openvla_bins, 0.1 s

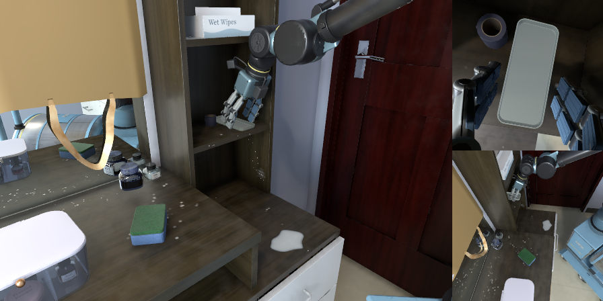R 39 -103 929, -27 68 68, 77 -27 57, 77. Camera 557, -2 -92 -40

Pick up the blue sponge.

132 125 121 128 128 128 164
